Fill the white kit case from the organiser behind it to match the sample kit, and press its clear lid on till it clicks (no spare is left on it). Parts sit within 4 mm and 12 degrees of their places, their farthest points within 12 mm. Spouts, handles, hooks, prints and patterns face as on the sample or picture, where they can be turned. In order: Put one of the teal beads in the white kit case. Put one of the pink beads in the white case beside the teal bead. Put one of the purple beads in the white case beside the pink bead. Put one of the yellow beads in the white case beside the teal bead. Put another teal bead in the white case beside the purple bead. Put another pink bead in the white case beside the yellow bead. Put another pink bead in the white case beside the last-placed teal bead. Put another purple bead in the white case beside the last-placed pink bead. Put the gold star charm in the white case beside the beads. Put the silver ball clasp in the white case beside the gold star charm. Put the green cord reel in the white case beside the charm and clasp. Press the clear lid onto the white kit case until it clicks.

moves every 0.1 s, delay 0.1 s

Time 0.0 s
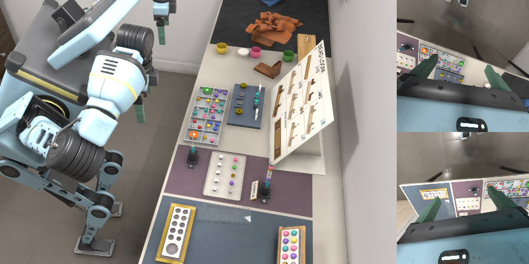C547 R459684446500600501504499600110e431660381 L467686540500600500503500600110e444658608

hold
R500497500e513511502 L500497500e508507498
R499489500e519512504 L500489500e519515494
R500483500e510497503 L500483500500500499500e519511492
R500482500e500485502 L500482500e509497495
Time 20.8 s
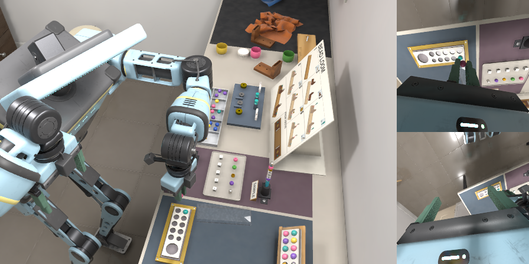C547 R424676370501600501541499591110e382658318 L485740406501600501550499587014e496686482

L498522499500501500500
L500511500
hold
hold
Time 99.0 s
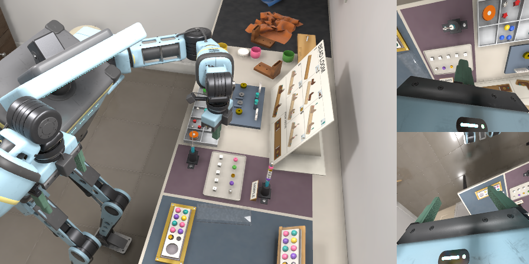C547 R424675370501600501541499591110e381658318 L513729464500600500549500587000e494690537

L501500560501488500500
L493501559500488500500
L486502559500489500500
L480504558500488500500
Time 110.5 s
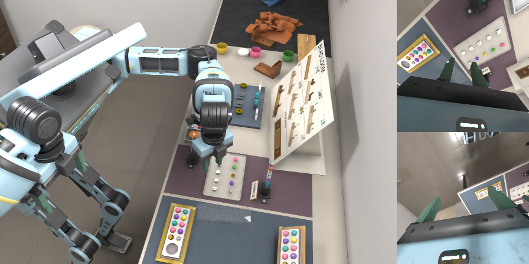C547 R424675370501600501541499591110e381658318 L509729431501600501583499556038e500688502

L511500563e494501561
L507501564e489499561
L504500564
L502500564
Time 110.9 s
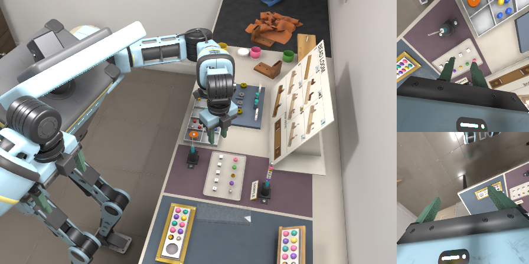C547 R424676370501600501541499591110e381658318 L513729463501600500583499556038e495690536

L501499564
L499500564
L497500564
L496500564
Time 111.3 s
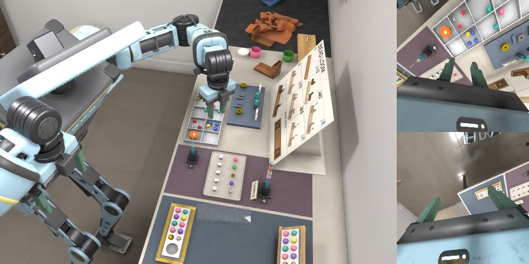C547 R424675370501600501541499591110e381658318 L512729491500600500583500556038e481690560

L495501564
L494502563
L493504563
L493507562
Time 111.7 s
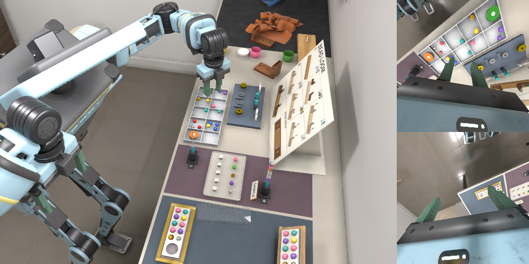C547 R424675370501600501541499591110e381658318 L509729516500600500583500556038e467690574

L493515560e454498526
L494525555501499501500e459500520
L496534539e470500513
L498538523500500500500e482499507
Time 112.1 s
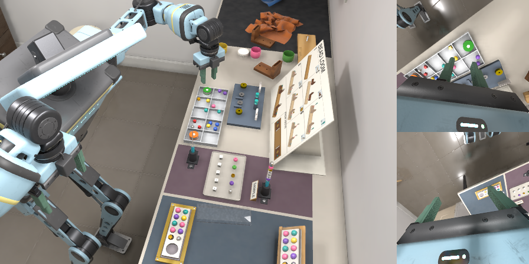C547 R424675370501600501541499591110e381658318 L506740542499600500582500557038e444689587

L499534511
L500524504
L500512501
hold
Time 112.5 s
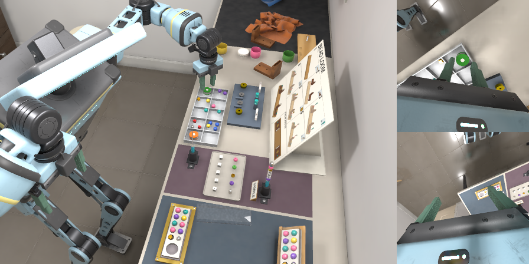C547 R424675370501600501541499591110e381658318 L505751545499600500582500557038e442688587

hold
hold
L500503499
L500506499
L500508499
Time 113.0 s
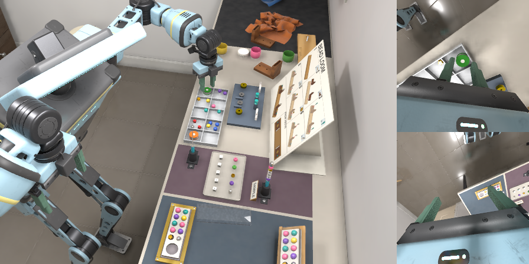C547 R424675370501600501541499591110e381658318 L505752545499600500582500557038e442688587

L500507500
hold
L500501500
hold
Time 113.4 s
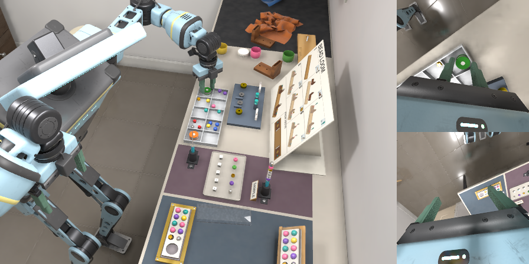C547 R424675370501600501541499591110e381658318 L505754545499600500582500557038e442688587

hold
hold
L501501500
hold
L500501500
hold
hold
L500501500500500500491
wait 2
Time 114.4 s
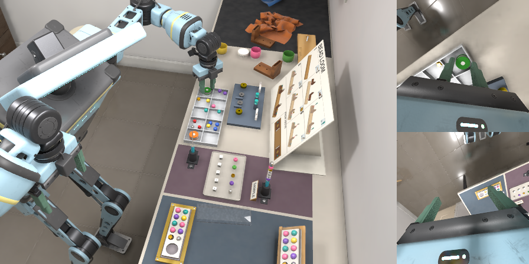C547 R424675370501600501541499591110e381658318 L505754545500600501582500557032e442688587

hold
hold
L500501500500500500496
hold
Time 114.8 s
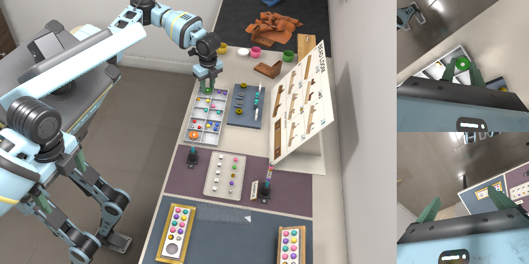C547 R424675370501600501541499591110e381658318 L505754545500600501582500557032e442688587

hold
L500492500
L500482499
L500470497
L501462492500501500500
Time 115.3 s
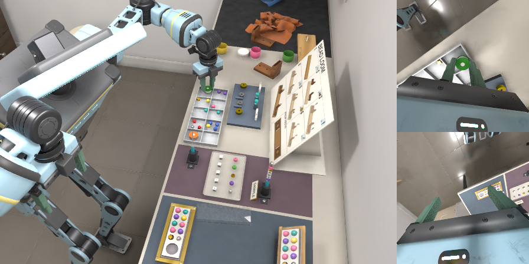C547 R424675370501600501541499591110e381658318 L506749545500600500582500557032e442688587

L504459477
L508462462500501500500
L511474450500502501500
L512485443500502501500
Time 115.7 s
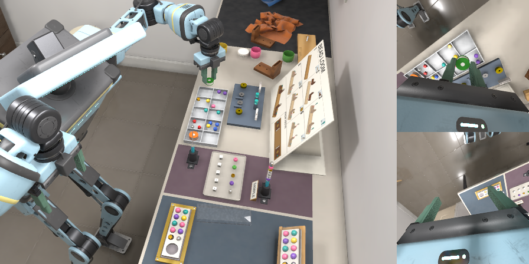C547 R424675370501600501541499591110e381658318 L508732532500600500583500555032e455689582

L512493440500502500500
L511496439e547501464
L509498439500501500500e544499460
L508498438500502499500e540499458
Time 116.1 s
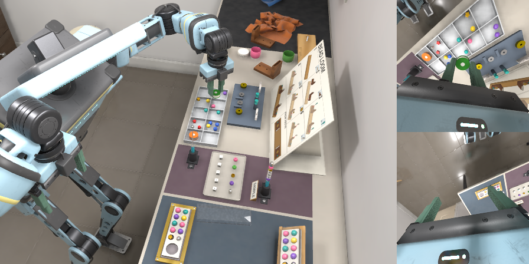C547 R424675370501600501541499591110e381658318 L514729506499600501585500553032e476690566

L505500438499502499500e536500455
L502501438499502500500e532499453
L498501439500502500500
L496500438500502500500
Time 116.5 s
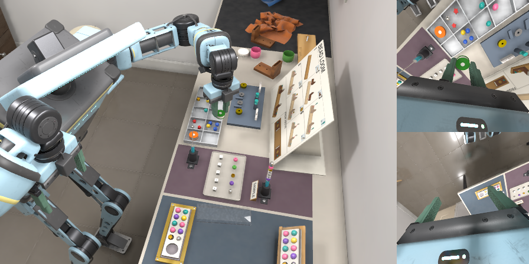C547 R424675370501600501541499591110e381658318 L516729482500600501586500551032e487690551

L493500438499502500500
L491500439499502500500
L489500440e512497446
L487500440500502499500e508495445
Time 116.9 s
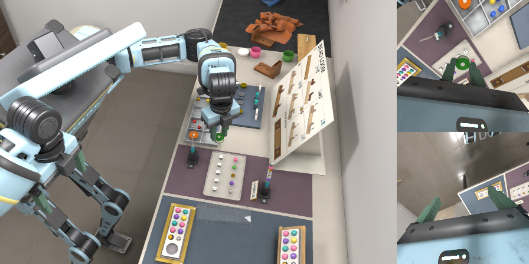C547 R424675370501600501541499591110e381658318 L513729451500600501588500548032e499690521

L484500440e504496443
L482500440499502500500e499497445
L479500442499502500500e495497445
L476501443500502500500e491497445
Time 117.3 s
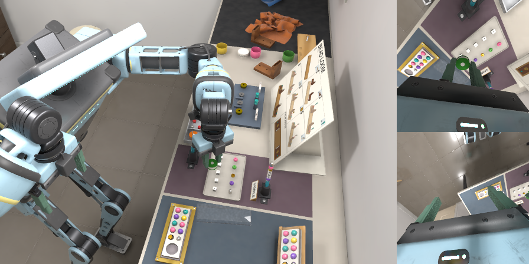C547 R424675370501600501541499591110e381657318 L507729425500600501589499546032e499688496

L473503444500502500500e487499445
L472501445499502500500e483497446
L470504446499502500500e479498447
L469507447e475500449
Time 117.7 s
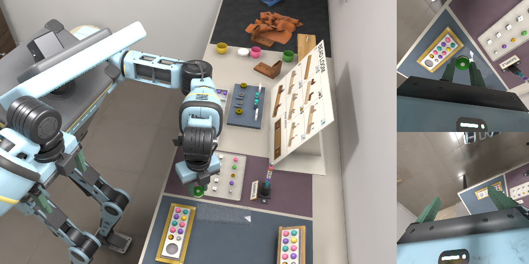C547 R424675370501600501541499591110e381658318 L497729403500600501590499544032e494687478

L470513449500501500500e471503452
L472521452
L479531464
L487536477
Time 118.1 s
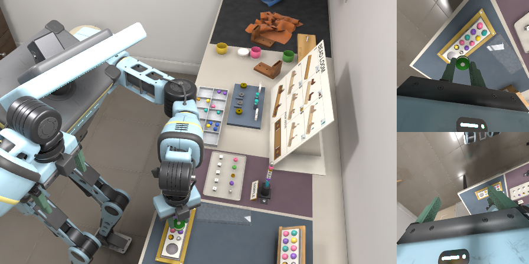C547 R424675370501600501541499591110e381658318 L482737378500600502591499542032e479690452

L494532490
L498523496
L500512499
hold
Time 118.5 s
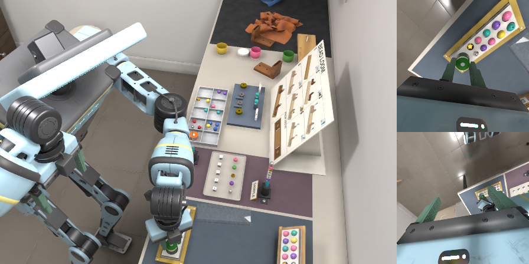C547 R424675370501600501541499591110e381658318 L480748374501600501591499542032e476696450

hold
L501502502
L501504503
L500508502
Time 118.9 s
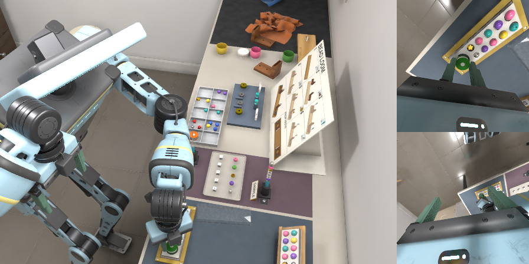C547 R424675370501600501541499591110e381658318 L480750374501600501591499542032e477697451

L499510500
hold
L500502500
hold
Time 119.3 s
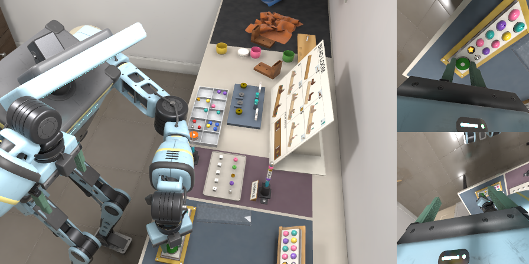C547 R424675370501600501541499591110e381658318 L480753374501600501591499542032e477698451

hold
L500500500500500500510
L500500500500500500505
hold
hold
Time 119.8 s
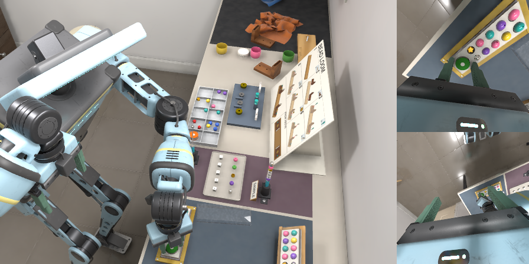C547 R424675370501600501541499591110e381658318 L480753374501600501591499542037e477698451

hold
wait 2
L500490500
L501480500500499500500e501486500
L505470503500492500500
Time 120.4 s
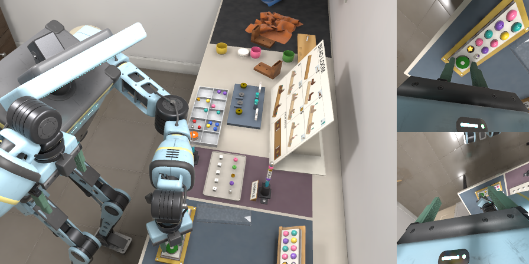C547 R424675370501600501541499591110e381658318 L480749374501600501590499543037e477695451

L511465509500485500537
L524465518500479500500
L537470527500474500500
L545481532500473500500
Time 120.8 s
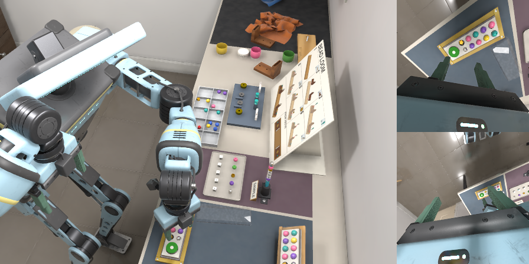C547 R424675370501600501541499591110e381658318 L490734382501600501573499568072e483689458

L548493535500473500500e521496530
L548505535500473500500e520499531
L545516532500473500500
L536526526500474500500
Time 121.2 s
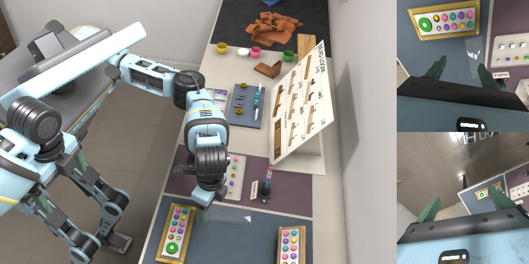C547 R424676370501600501541499591110e381658318 L508735396500600501544499590074e490688468

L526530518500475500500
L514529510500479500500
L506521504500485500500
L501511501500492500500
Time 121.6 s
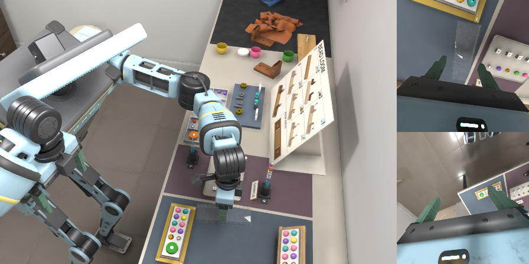C547 R424675370501600501541499591110e382658318 L518746403500600500511500599074e493695475

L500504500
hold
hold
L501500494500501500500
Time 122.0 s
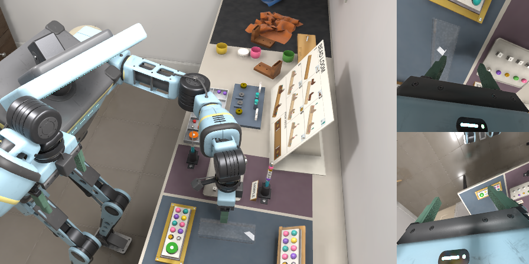C547 R424675370501600501541499591110e382658318 L518748403500600501507500600074e493696475

L502500486500502500500
L502501478500503500500
L502502475500503500500
L502502479500503500500
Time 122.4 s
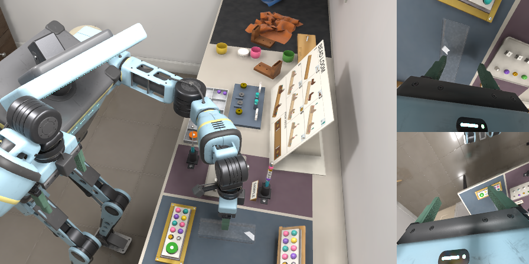C547 R424675370501600501541499591110e382658318 L519748396500600501510499600074e490696468

L502501486
L501501493500501499500
hold
hold
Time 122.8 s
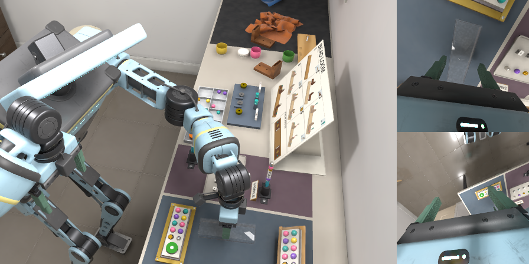C547 R424675370501600501541499591110e382658318 L520749391500600501512499599074e484695459

L501502498
L501504495
L500504496
L500505498500500500492
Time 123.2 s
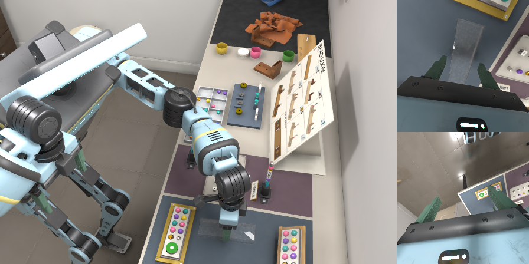C547 R424675370501600501541499591110e382658318 L520750389500600501512499599074e483695457

L501513500
L500519500
L500514500
hold
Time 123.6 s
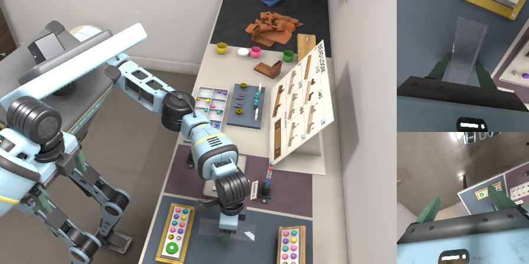C547 R424675370501600501541499591110e382658318 L520756390500600501512499599066e482698456

hold
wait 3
L500500500500500500481
hold
hold
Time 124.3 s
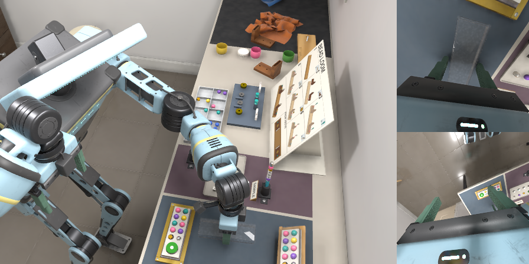C547 R424675370501600501541499591110e382658318 L520756389501600501512499599063e482698456

hold
hold
L500500500500500500492
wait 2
L500491500
L500480500
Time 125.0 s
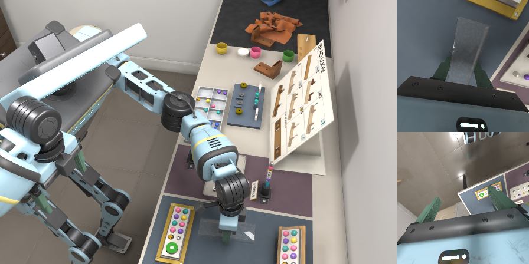C547 R424675370501600501541499591110e382658318 L520755389500600501512499599054e482698456

L500467500
L499460500500502500500e500477499
L496463500500510500500e501477500
L491471500500520500500
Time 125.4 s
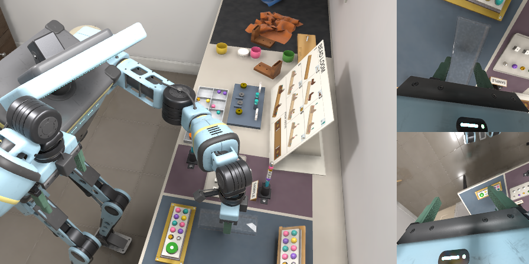C547 R424675370501600501541499591110e381658318 L520741389501600500515499599054e482692456

L480479500501528500500
L471482500500532500500
L464490500500534501500
L461497500500534501500
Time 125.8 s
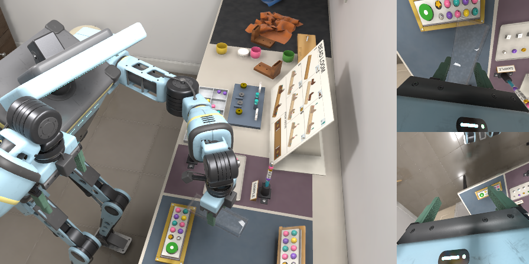C547 R424675370501600501541499591110e381658318 L510732389501600501556499583054e485687460

L461505499500534500500e505504506
L463511499500534500500e503505503
L465517499501534501500e501508503
L468521499501534501500
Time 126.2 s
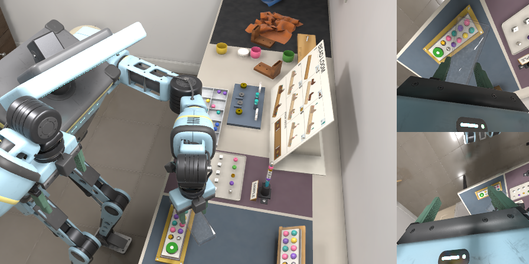C547 R424676370501600501541499591110e381658318 L491736388501600501593499538054e487690464

L476524499500534500500
L484524500499533500500
L491520500500527500500
L496513500500519500500
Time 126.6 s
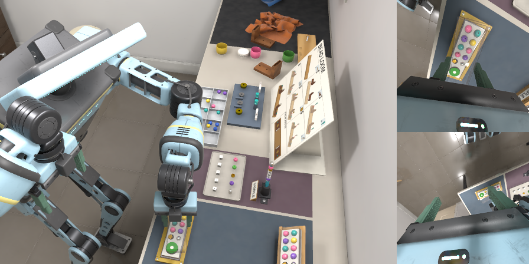C547 R424675370501600501541499591110e381658318 L483746388501600501600499495054e487695464

L499507500500510500500
hold
hold
hold
L500502500500500500500
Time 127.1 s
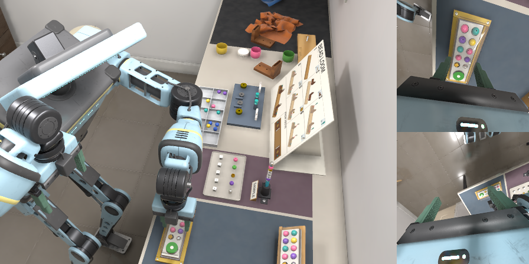C547 R424675370501600501541499591110e381658318 L483748388501600501598499482054e487697464

L500505500
L500508500
L500509500
L500508500
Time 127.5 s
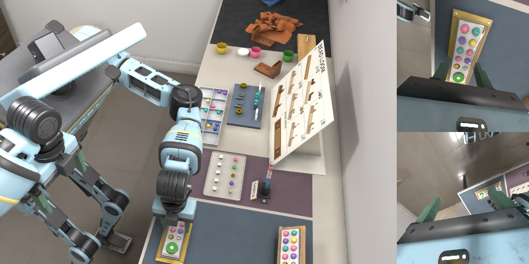C547 R424675370501600501541499591110e381658318 L483751388501600501598499481054e487698464

L500506500
L500504500
L500503500
L500502500
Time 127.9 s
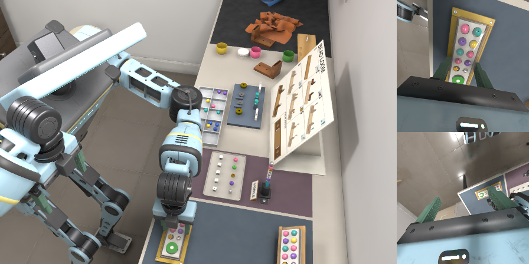C547 R424675370501600501541499591110e381658318 L483753388501600501598499482054e487699464

hold
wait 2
L500502500
L500505500
L500506500
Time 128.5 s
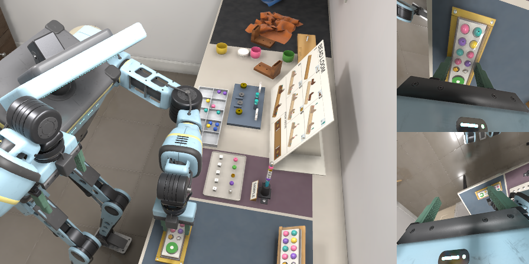C547 R424675370501600501541499591110e381658318 L483754388501600501598499481054e487700464

L500508500e500501501
L500511500e500502501
L500513500
hold
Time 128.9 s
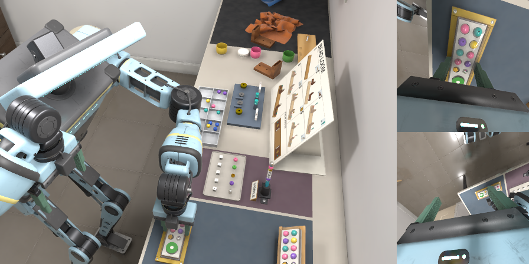C547 R423675370501600501541499591110e381658318 L483754388501600501598499482054e487699464

L500512500
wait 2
L500507500
L500503500
L500502500
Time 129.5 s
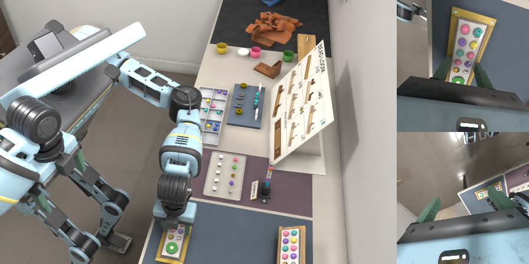C547 R424675370501600501541499591110e381658318 L483754388501600501598500482054e487699464

L500501500500500500514
hold
hold
hold
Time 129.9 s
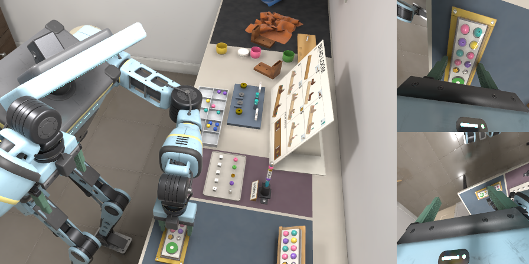C547 R424675370501600501541499591110e381658318 L483755388501600501598500482068e487700464

L500499500
L500491500
L500480500500500500520
L500468500
L500460500
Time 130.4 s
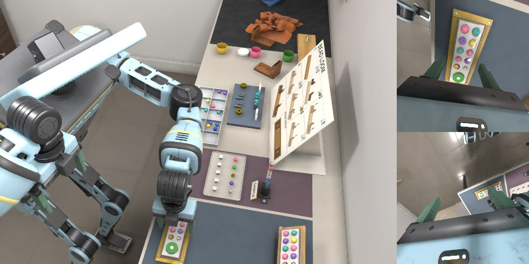C547 R424675370501600501541499591110e381658318 L483749388501600501598500482083e487698464

L500457500e499474497
L500458501
L500463500
L500471500
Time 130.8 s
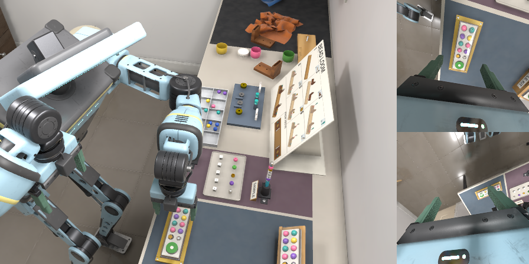C547 R424675370501600501541499591110e381658318 L483728388500600501598500482088e487686463

L500484500
hold
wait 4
L499501500
hold
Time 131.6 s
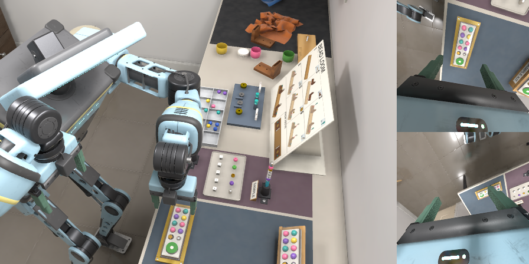C547 R424675370501600501541499591110e381658318 L483724388500600501598500482088e486684463

hold
hold
hold
hold
